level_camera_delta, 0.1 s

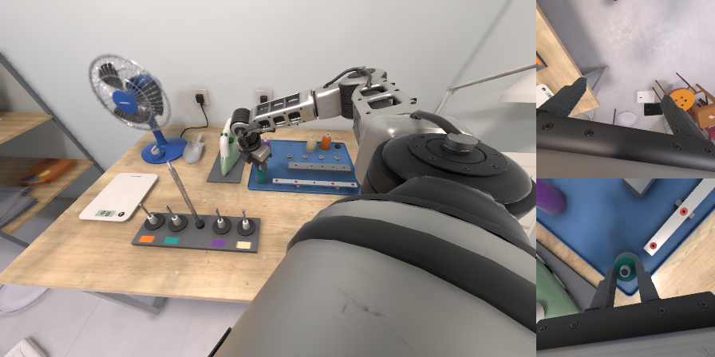R -27 436 498, 20 95 23, 75 0 -66, 29. L -510 124 -139, 0 100 0, -63 0 -78, 110. Base. Head -51 45. Camera 520, 0 71 71, 100 0 0

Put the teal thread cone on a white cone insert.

R500500500500500500471
